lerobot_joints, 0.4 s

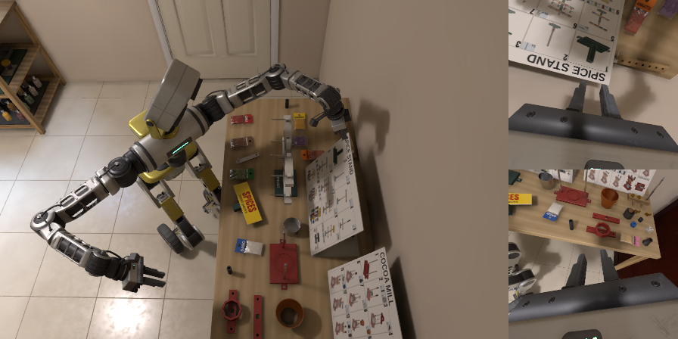R joints 91 93 -79 109 -62 58 -59, 445 -353 217, 55 52 -66, 83 -44 34, 26. L joints 130 55 -112 68 87 -96 55, 520 481 315, 26 28 -92, -74 67 -1, 26. Torso joints 281. Base. Camera 935 -332 1402, -41 35 -84, 69 72 -4
{"right_j1.pos": 90.6, "right_j2.pos": 93.0, "right_j3.pos": -79.0, "right_j4.pos": 109.0, "right_j5.pos": -62.5, "right_j6.pos": 57.5, "right_j7.pos": -58.7, "right_grip.pos": 24, "left_j1.pos": 130.0, "left_j2.pos": 55.2, "left_j3.pos": -111.8, "left_j4.pos": 67.9, "left_j5.pos": 87.1, "left_j6.pos": -96.3, "left_j7.pos": 55.0, "left_grip.pos": 23, "t1.pos": 280.8, "forward.pos": 0.0, "left.pos": 0.0, "turn_left.pos": 0.0}

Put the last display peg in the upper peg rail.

{"right_j1.pos": 90.6, "right_j2.pos": 92.9, "right_j3.pos": -79.1, "right_j4.pos": 109.0, "right_j5.pos": -62.5, "right_j6.pos": 57.5, "right_j7.pos": -58.8, "right_grip.pos": 24, "left_j1.pos": 123.9, "left_j2.pos": 57.1, "left_j3.pos": -111.4, "left_j4.pos": 52.3, "left_j5.pos": 86.2, "left_j6.pos": -91.5, "left_j7.pos": 39.8, "left_grip.pos": 23, "t1.pos": 281.1, "forward.pos": 0.0, "left.pos": 0.0, "turn_left.pos": 0.0}
